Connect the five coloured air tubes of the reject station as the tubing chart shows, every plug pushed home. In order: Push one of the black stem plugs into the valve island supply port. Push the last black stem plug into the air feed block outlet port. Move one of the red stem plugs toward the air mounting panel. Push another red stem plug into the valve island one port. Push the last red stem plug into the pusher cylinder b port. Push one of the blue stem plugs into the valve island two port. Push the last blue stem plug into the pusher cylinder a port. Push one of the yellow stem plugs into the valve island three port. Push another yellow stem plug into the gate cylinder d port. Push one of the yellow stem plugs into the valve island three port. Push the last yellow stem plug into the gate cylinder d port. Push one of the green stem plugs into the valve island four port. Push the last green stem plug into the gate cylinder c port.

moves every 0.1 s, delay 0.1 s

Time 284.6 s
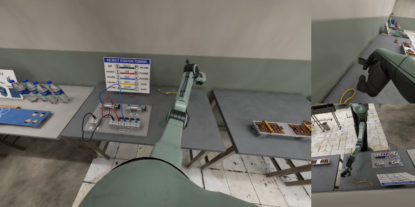C548 R586632438498586550600500504011t522535629i524577630m508553589r486549580e528614329 E485548

R500520500e500519500
R500525500e500522499
R500524500e500522499
R500520500e500520500
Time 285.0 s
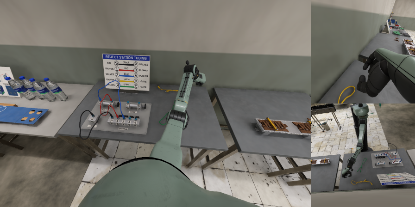C548 R586634438498587550600500504011t522535629i524577630m508553589r486549580e528614329 E485548

R500519500e500519500
R500518500e500519500
R500518500e500519500
R500519500e500519500
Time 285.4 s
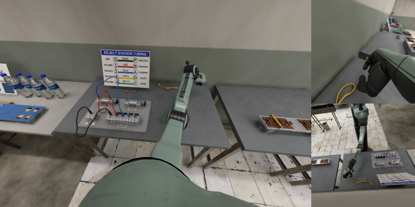C548 R586634438498586550600500504011t522535629i524577630m508553589r486549580e528614329 E485548

R499518500e500519500
R499518500e500519500
R500518500e500519500
R500519500e500519500
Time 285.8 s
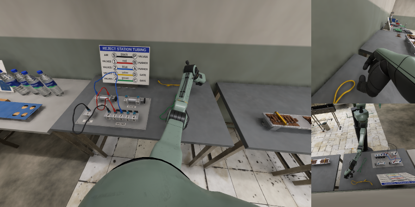C548 R586634439498586550600500504011t522535629i524577630m508553589r486549580e528614329 E485548

R500519500e500519500
R500519500e500519500
R500518500e500519500
R500514500e501518501
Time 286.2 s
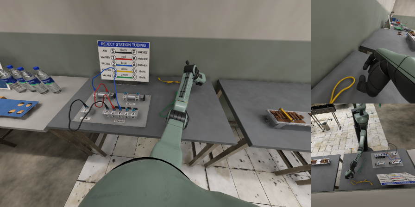C548 R586634439498586550600500504011t522535629i524577630m508553589r486549580e528614329 E485548

R500508500e501512501
hold
hold
hold
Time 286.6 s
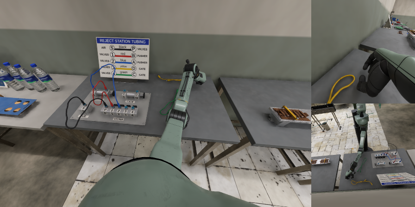C548 R586632439498586550600500504011t522535629i524577630m508553589r486549580e528614329 E485548

hold
hold
R499502510500501500500
R498504521501503500500
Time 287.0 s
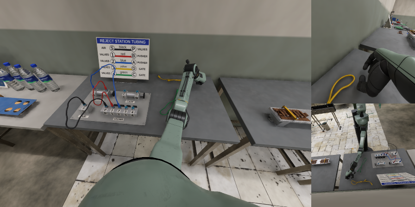C548 R586632439498586550600500504011t522535629i524577630m508553589r486549580e528614329 E485548

R498506524501504500500
R498508522501505500500
R498512518502505500500
R499519513502505500500
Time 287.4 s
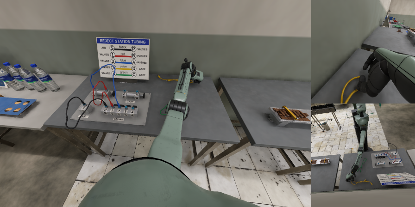C548 R585635449501586551600500498011t522535629i524577630m508553589r486549580e527603335 E485548

R499521507
R499516503501502499500
R499510501
hold
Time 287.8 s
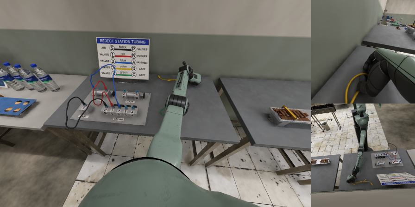C548 R585643452504585553600500493011t522536629i524577630m508553589r486549580e526596338 E485548

hold
hold
Rt500503500i500497500
R500503499500500500500t500505500i500495500
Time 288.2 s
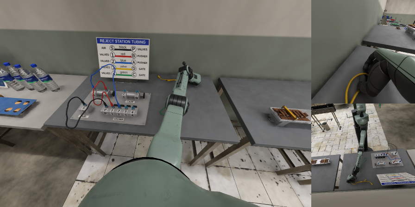C548 R585643452503585553600500493010t522536629i524577630m508553589r486549580e526595338 E485548

Ri500495500
Ri501495500
Ri500495500
Ri500495500
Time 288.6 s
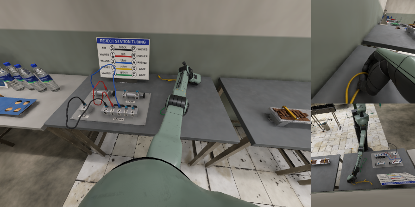C548 R585643452503585553600500493004t523539629i524571631m508553589r486549580e526596338 E485548

Rt499503500i500495500
Rt499504500i500495500
Rt499505500i501495500
Rt499500499i501494499
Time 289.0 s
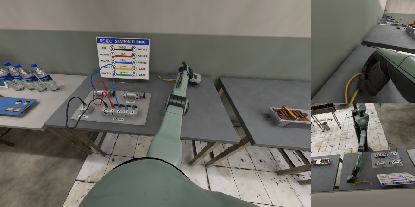C548 R585643452503585553600500493001t523540630i525566632m508553589r486549580e526596338 E485548

Rt499500499i501494498
Ri501494498
Rt500510496i501493495m500499499r500500499
Rt501519491i503486490m500499496r500500496
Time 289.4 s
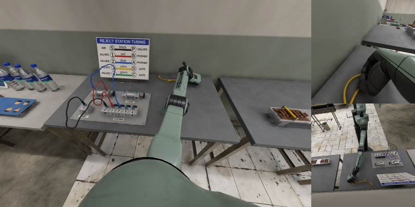C548 R585643452503585553600500493000t523539629i525562631m508553589r486549580e526596338 E485548

Rt503527485i505479484
R500502500m500500496r500500496
Rt503526485m500500496r500500497
Ri505479484m500500496r500500497
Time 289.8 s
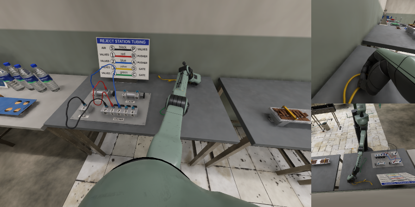C548 R585643452503585553600500493000t523542629i525561630m508552585r486549575e526596338 E485548

Rt503526484m500500496r500501497
Rt503526484i505478483m500500496r500501497
Rm500500496r500501497
R500502500m500500497r500501497
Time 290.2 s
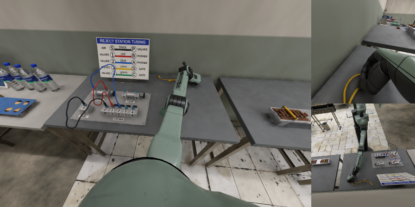C548 R585643452503585553600500493000t523543630i525561631m508552580r486550571e526596338 E485548

R500498500m500501497r500501497e500496500
R500491500t503526483r500501498e500490500
R500484499m500501499e500484500
R500478499t503526483r500501499e500480500
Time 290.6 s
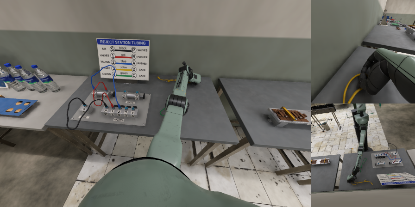C548 R585643452503585553600500493000t523543630i525561631m508553576r486551568e526597338 E485548

R500473499e500479500
R500474500e500479500
R500479500e500479500
R500481500e500479500
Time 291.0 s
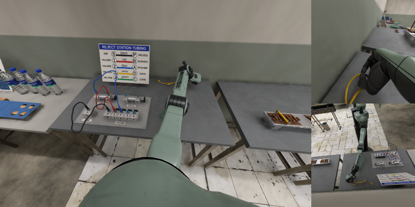C548 R585642452503585553600500493000t523543630i525561631m508554576r486552567e526597338 E485548

R500480500e500479500
R500479500e500480500
R500479500e500481500
R500482500e500481500
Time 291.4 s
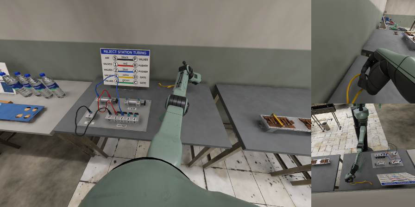C548 R585641452503585553600500493000t523543630i525561631m508554576r486552567e526597338 E485548

R500483500e500481500
R500482500e500482500
R499482499e500483500
R499480499e500481500
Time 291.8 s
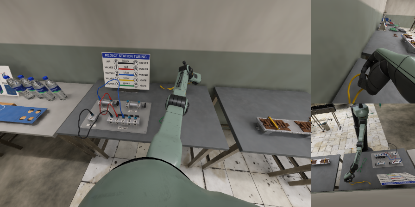C548 R585642452503585553600500493000t523543630i525561631m508554576r486552567e526597338 E485548

R500479500e500478500
R500483500e500478500
R500490500e500483500
R500496500
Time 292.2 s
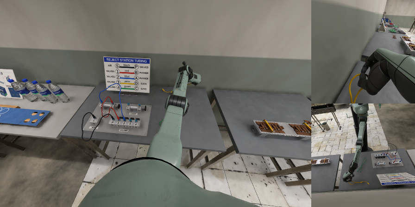C548 R585643452503585553600500493000t523543630i525561631m508554576r486552567e526597338 E485548

hold
hold
hold
hold
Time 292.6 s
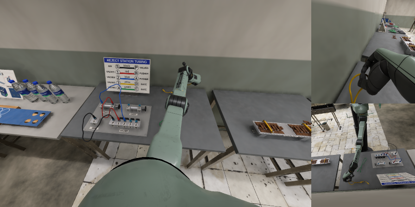C548 R585644452503585553600500493000t523543630i525561631m508554576r486552567e526596338 E485548

R500489498500500496500
R499478496499499491500
R497468493499499486500
R497462491499500482500t503526483
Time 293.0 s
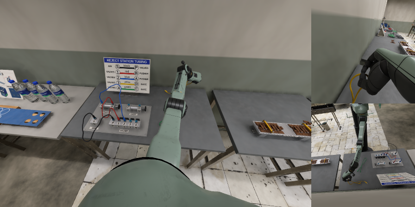C548 R585637451511585552599491494000t523544630i525561631m508554576r486552567e525600337 E485548

R496459490499501481500
R497458490499501480500
R498459488499500479500i505477482
R499460486499500479500
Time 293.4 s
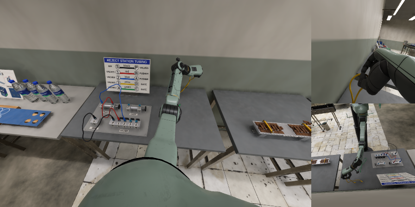C548 R585618446535578551592462494000t523544630i525561631m508554576r486552567e519609335 E485548

R500461483499501479500
R500462480499501478500
R502464478498501477500t503526483
R503466476498502478500
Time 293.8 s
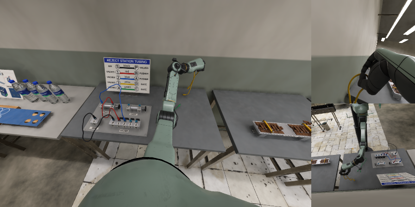C548 R586601438559564549575435495000t523544630i525561631m508554576r486552567e515618331 E485548

R503468473499502479500
R502471470499502480500
R501475465499502482500
R500480461499502485500
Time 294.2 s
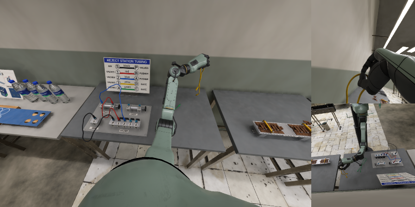C548 R588586425577545546552415495000t523544630i525561631m508554576r486552567e514628324 E485548

R499487459499503489500
R498493457500503492500
R497497457500503494500
R496499456499504496500
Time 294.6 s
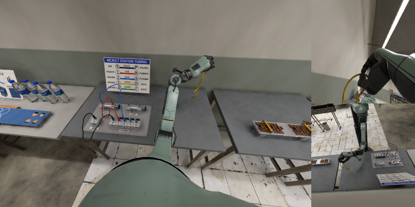C548 R587581406584533543539408495000t523544630i525562631m508554576r486552567e513639313 E485548

R496500456499504497500
R497501457500503497500
R498500468500503498500
R499500481
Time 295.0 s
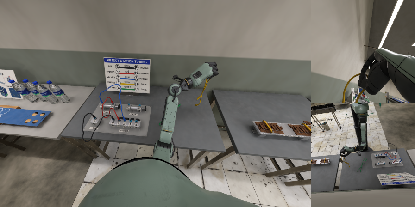C548 R585580387587530539534406494000t523544630i525562631m508554576r486552567e511649301 E485548

R499500492
hold
hold
hold
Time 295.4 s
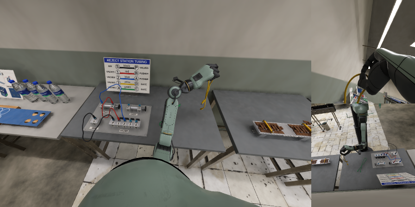C548 R585580384588529538534406494000t523544630i525562631m508554576r486552567e510651298 E485548

hold
R494505493500501501500
R487512484501502502500
R481517476501503504500
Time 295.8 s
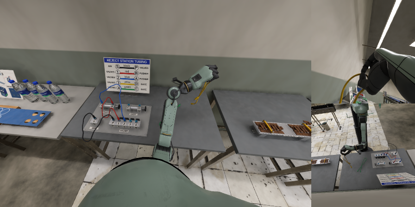C548 R583582382588530537535407493000t523544630i525562631m508554576r486552567e509651297 E485548

R478520470501503507500
R483524468502503509500
R492528469502503510500
R505531471502503511500
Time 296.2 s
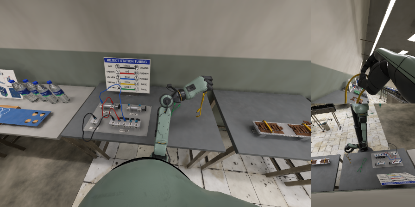C548 R575592369586539535544411489000t523544630i525562631m508554576r486552567e504657288 E485548

R516532474503502512500
R524532477503502513500
R528531480503502513500
R529531482503502513500
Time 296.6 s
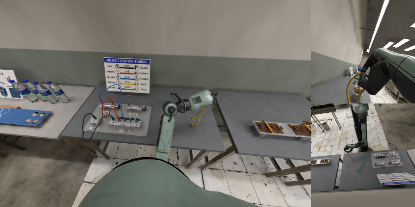C548 R583607358578552535560421484000t523544630i525562631m508554576r486552567e505661278 E485548

R529531483503502513500
R529531483503502513500
R529532484503502513500
R529532485503501513500
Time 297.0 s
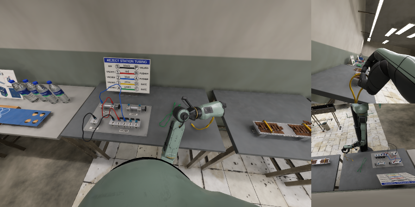C548 R596622350567565536574436479000t523544630i525561631m508554576r486552567e508662273 E485548

R529533485504501513500
R529533486504501513500
R529534486504501514500
R528534487504501514500
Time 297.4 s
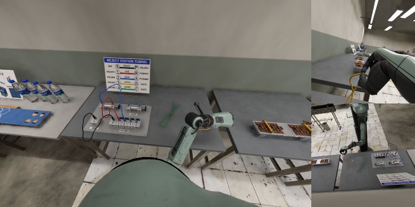C548 R608637344553575540585453474000t523544630i525561631m508554576r486552567e512663269 E485548

R527535487504501514500
R524537488504501514500
R521540488504501514500t503526483
R516542490504501514500
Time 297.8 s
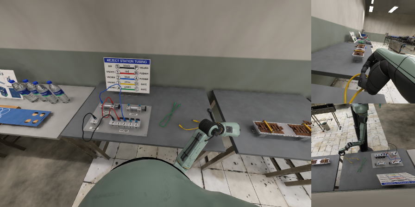C548 R619654338536582545592475471000t523544630i525561631m508554576r486552567e517662266 E485548

R512543492504501513500
R508545494503500512500
R504543496503500510500
R502531498502500506500
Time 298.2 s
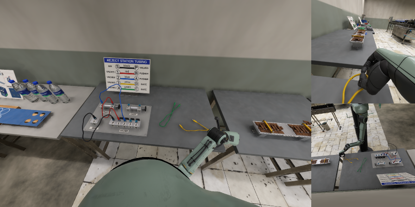C548 R623674335520585549595496470000t523544630i525561631m508554576r486552567e519662264 E485548

R500518499
R499508500
hold
hold
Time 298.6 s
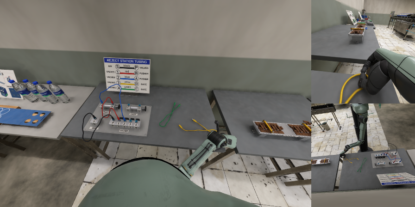C548 R623682335517585550595499470000t523544630i525561631m508554576r486552567e518663262 E485548

hold
Rt503522486i504482485m500500501r500499502
Rt501507494i501498494m500499507r500498506
Rt499493499i498514498m499501509r500497510
Rt499489501i497517500m499499511r500499508
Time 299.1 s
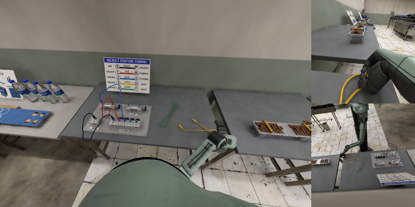C548 R623682335517585550595499469000t523544629i525562631m509553578r486551569e518663262 E485548

Rt499486502i497517502r500499506
Rt500493500i499507501m500499504r500499504
Rt500499499
Rr500500501
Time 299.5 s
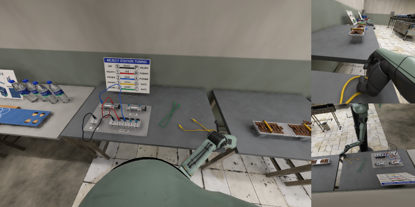C548 R623682335517585550595499469015t522533629i523580631m508552589r486548579e518663262 E485548

Ri500499500
R500499500
hold
R500499500
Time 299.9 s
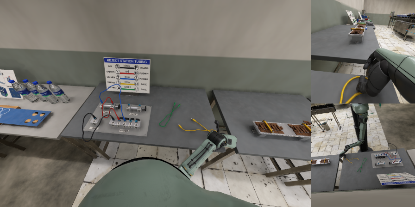C548 R623681335517585550595499469013t522534629i523580630m508552589r486548580e518663262 E485548

R500496500
R500492500
R500487500
R500482500
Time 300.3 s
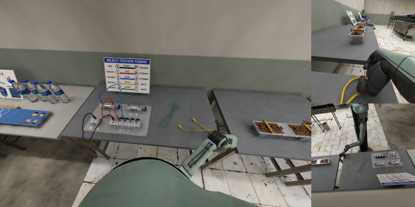C548 R623679335517585550595499469013t522534629i523579630m508552589r486548580e519662262 E485548

R500475500
R500470500500500501500
R500477500
R500491500
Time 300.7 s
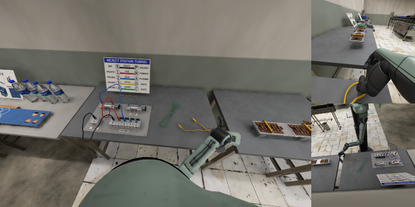C548 R623669335517585551595499469013t522534629i523579630m508552589r486548580e522661265 E485548

hold
hold
R496493503499495500500
R491486507498489499500i500499500
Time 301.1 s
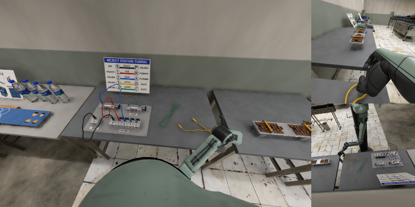C548 R623667335516585550595500469013t522534629i523579630m508552589r486548580e523661266 E485548

R484487512498482499500t501505498i501494498m500500498r500500498
R476492518497476500500t501500500i500499500m500500501r501500500
R472496521496473500500t501505498i501495498m500500499r500500498
R470501523496473500500t500499501i500502501m500500501r500500501
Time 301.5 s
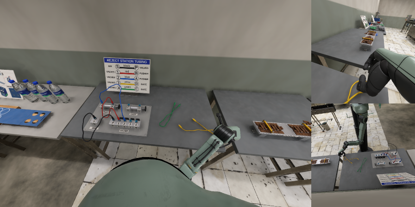C548 R615662341504587550600498495009t522536628i524576630m508552588r486548579e524660266 E485548

R468506525496473500500
R467510526496473500500
R467517528497473500500
R469523528497474500500
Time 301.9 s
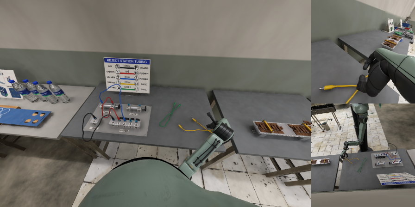C548 R601664351486590541593498536010t523536629i524578630m508552589r486548580e525660267 E485548

R476524522498482500500
R486521514499491500500
R493513506
hold
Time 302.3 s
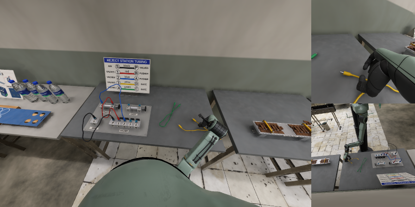C548 R590674360476592532580500560011t522535629i524578630m508552589r486548580e524660269 E485548

hold
hold
R494501508500497500500
R487503517500493500500
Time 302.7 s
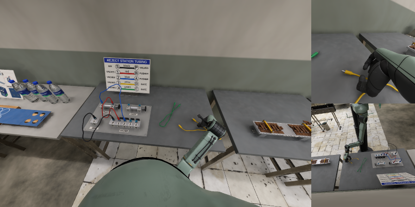C548 R589675361476592532580500560011t522535629i524578630m508552589r486548580e523660269 E485548

R485504520500490500500
R486507519500488501500
R489512515501488501500
R493516510501490500500
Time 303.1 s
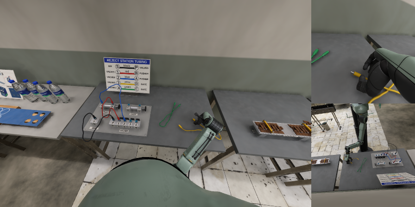C548 R583677369471591528570500571011t522535629i524578630m508552589r486548580e525659272 E485548

R496514505
R499510501500499500500
R500505500
R500501500
